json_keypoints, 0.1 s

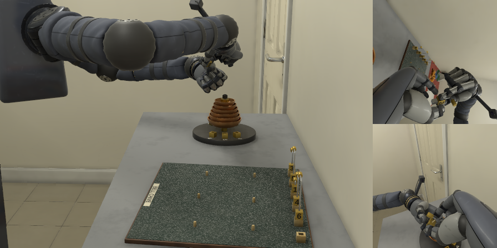R 470 -236 242, -9 72 -69, 93 31 19, 2, tips 17 34 124, 16 58 125, 7 45 63, -10 43 56, -22 41 51. L 475 -223 229, -63 -62 46, -37 77 53, 12, tips 15 -28 124, 16 -65 125, 6 -44 74, -10 -40 66, -21 -39 59. Base. Camera -248 -1460 491, 45 85 -29, 88 -47 0
{"right": {"points": [481.6, -322.2, 324.7, 460.2, -239.5, 239.6, 480.8, -232.8, 243.9], "thumb": [16.9, 34.1, 124.5], "index": [15.8, 57.7, 125.4], "middle": [6.6, 44.7, 63.1], "ring": [-10.1, 43.3, 55.7], "little": [-21.9, 41.4, 51.2]}, "left": {"points": [551.0, -148.3, 173.2, 469.5, -210.9, 237.2, 481.3, -235.3, 220.4], "thumb": [15.4, -27.6, 124.3], "index": [15.5, -65.3, 125.2], "middle": [6.2, -43.8, 74.4], "ring": [-10.0, -40.4, 66.2], "little": [-21.3, -39.5, 59.4]}, "base": [0.0, 0.0, 0.000]}

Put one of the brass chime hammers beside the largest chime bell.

{"right": {"points": [481.7, -322.0, 324.7, 461.3, -239.1, 239.8, 479.9, -232.9, 243.6], "thumb": [18.5, 48.9, 119.5], "index": [18.2, 43.7, 120.5], "middle": [6.6, 44.3, 63.1], "ring": [-10.4, 42.8, 55.8], "little": [-21.2, 40.8, 51.4]}, "left": {"points": [548.3, -150.5, 175.5, 466.9, -213.1, 239.6, 478.7, -237.6, 222.7], "thumb": [15.5, -27.7, 124.3], "index": [15.3, -65.7, 125.3], "middle": [6.1, -43.5, 74.7], "ring": [-10.1, -40.5, 66.3], "little": [-21.0, -39.5, 59.4]}}
